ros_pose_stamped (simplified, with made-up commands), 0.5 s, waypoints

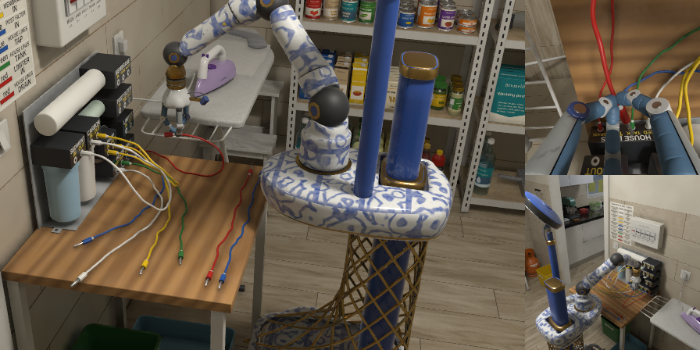R 531 -135 149, -1 0 -100, 56 83 -1, 0, tips 0 -1 146, 10 7 146, -8 5 142. Base. Camera -39 1747 1075, 14 -87 -48, -98 -18 4
pose: {position: {x: 0.5309, y: -0.1349, z: 0.1490}, orientation: {x: -0.290, y: -0.957, z: 0.003, w: 0.004}}
gripper: {position: 0.0000}
thumb: {thumb_x: 0.0000, thumb_y: -0.0009, thumb_z: 0.1459}
index: {index_x: 0.0102, index_y: 0.0073, index_z: 0.1458}
middle: {middle_x: -0.0085, middle_y: 0.0054, middle_z: 0.1424}
base: {forward: 0.0000, left: 0.0000, turn_left: 0.000}

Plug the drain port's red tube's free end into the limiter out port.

pose: {position: {x: 0.5958, y: -0.1891, z: 0.1395}, orientation: {x: -0.419, y: -0.908, z: 0.005, w: -0.003}}
gripper: {position: 0.0121}
thumb: {thumb_x: 0.0000, thumb_y: 0.0176, thumb_z: 0.1334}
index: {index_x: -0.0125, index_y: -0.0073, index_z: 0.1293}
middle: {middle_x: 0.0073, middle_y: -0.0043, middle_z: 0.1319}
base: {forward: 0.0001, left: -0.0006, turn_left: 0.000}
